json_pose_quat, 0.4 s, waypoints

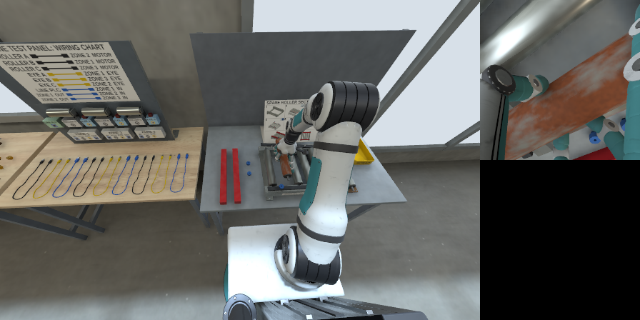R 586 -105 138, 8 0 -100, 1 100 0, 49, tips 0 -32 146, 101 -34 139, 18 27 146, -18 27 146, -97 -33 141. Base. Camera 17 182 886, 60 -3 -80, -6 -100 0
{"arm": {"position": [0.586, -0.105, 0.138], "rotation": [0.038, 0.006, 0.999, -0.001], "gripper": 0.049, "thumb": [0.000, -0.032, 0.146], "index": [0.101, -0.034, 0.139], "middle": [0.018, 0.027, 0.146], "ring": [-0.018, 0.027, 0.146], "little": [-0.097, -0.033, 0.141]}, "base": [0.000, 0.000, 0.000]}

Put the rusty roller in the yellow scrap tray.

{"arm": {"position": [0.587, -0.105, 0.149], "rotation": [0.003, 0.006, 1.000, 0.000], "gripper": 0.034, "thumb": [0.000, -0.007, 0.133], "index": [0.100, -0.032, 0.140], "middle": [0.011, 0.004, 0.135], "ring": [-0.012, 0.004, 0.136], "little": [-0.094, -0.030, 0.143]}, "base": [-0.001, 0.000, 0.000]}
